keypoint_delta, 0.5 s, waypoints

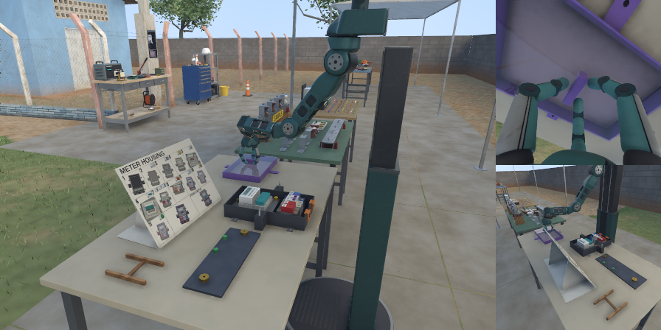R 15 592 1703, 3 100 9, -33 10 -94, 36, tips 0 -27 153, 23 13 152, -23 13 153. Base. Camera 646, 0 34 94, 100 0 0

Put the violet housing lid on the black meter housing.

R500500500496501489504499511t500504500i492495500m504498500 B500500500
